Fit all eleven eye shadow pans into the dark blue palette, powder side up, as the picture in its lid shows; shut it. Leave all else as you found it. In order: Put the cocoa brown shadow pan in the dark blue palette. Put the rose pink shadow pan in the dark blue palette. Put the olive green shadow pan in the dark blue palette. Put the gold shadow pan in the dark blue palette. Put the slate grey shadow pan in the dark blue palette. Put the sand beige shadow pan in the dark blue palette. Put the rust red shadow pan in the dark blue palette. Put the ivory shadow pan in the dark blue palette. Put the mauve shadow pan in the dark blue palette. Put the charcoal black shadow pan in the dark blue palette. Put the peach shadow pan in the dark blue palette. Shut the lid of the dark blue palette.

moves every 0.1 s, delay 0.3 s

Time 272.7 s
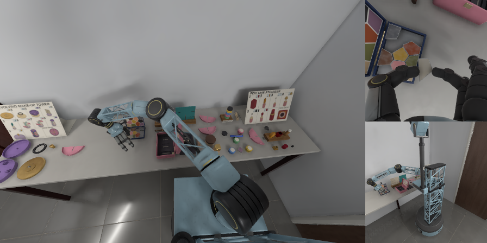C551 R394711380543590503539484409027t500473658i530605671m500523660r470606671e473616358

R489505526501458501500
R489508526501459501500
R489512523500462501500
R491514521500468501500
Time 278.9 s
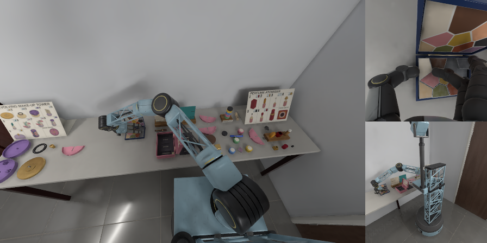C551 R384721402512590541598484506027t500473658i530606671m500523660r470606671e480612363

Rt500496500i500510494m500506500r500510494
Rt500497500i500513492r500514491
Ri500513491m500503500r500513490
Ri500509493r500507494
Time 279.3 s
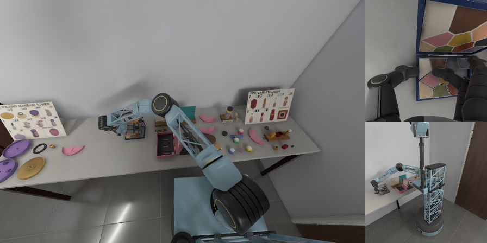C551 R384721402512590541598483506029t500472658i530606670m500524660r470606670e480612363

R501498500i500505495r500505496
R501494500r500506494
R500489500i500504496r500505496
R500485500r500503497
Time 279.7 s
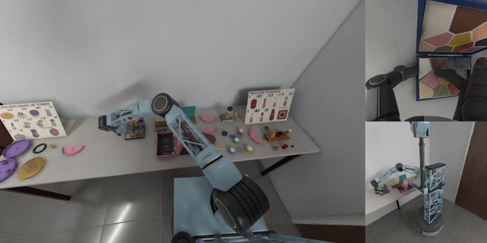C551 R384721402512590541598483506035t500469658i530620661m500528660r470618663e480612363

R500487500i500505496
Ri500505496
R500498500i500505496
Ri500502498
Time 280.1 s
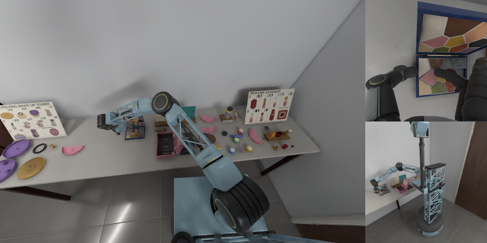C551 R384717402512590541598484506036t500469658i530620661m500528660r470624658e481610363

hold
hold
hold
hold
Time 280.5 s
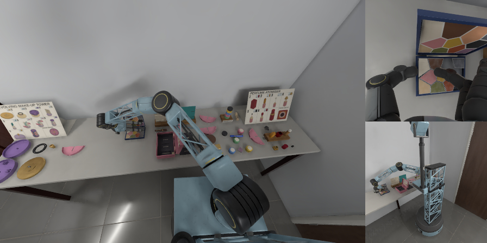C551 R384716403512590541598484506036t500469658i530624657m500528660r470624657e481609363

R505498502498501499500t500497500m500503500
R510497505496501497500t500494500m500507500
R514498508493502494500
R515501508492502493500
R513504506492502493500
R511505505494502495500
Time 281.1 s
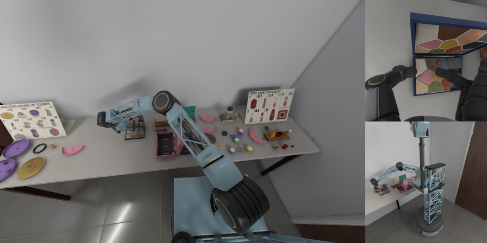C551 R386715403514591539598482506040t500467658i530625657m500531660r470624657e482609364

R506504503
hold
R501500500
hold
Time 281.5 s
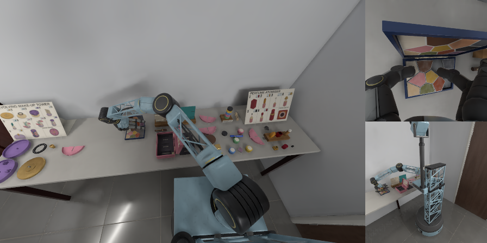C551 R391717406524593528596474505048t500464658i530625657m500535660r470624657e481613364

hold
R500500500
R500502500
R500504500
R500505500
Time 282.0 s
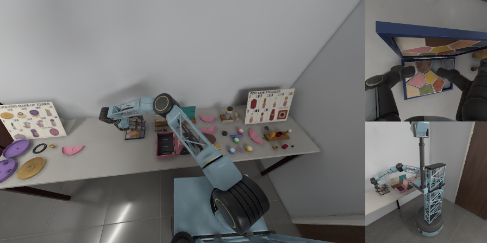C551 R392717406524593528596474505048t500463658i530625657m500535660r470624657e482614364

R500504500
R501504500
R501504500
R501505500
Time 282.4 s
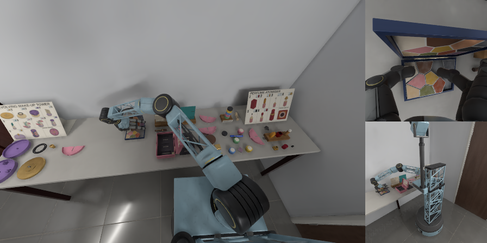C551 R392718406524593528596474505048t500463658i530625657m500535660r470624657e481614364

R500500500
Rt500499501
R501499500
hold
